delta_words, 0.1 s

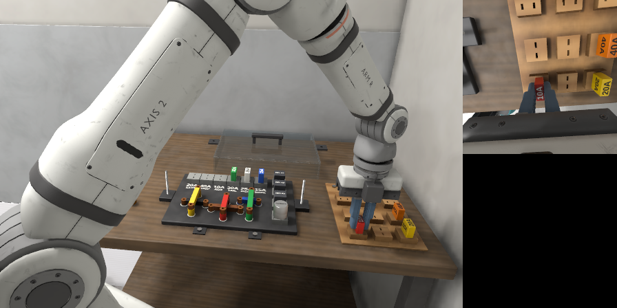R 272 421 558, 0 100 0, 99 0 -11, 13. Base. Camera 458, 0 43 90, 100 -1 0

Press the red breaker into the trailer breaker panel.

R left 6 up 22 away 4 tipaway 0 close 13 B500500500
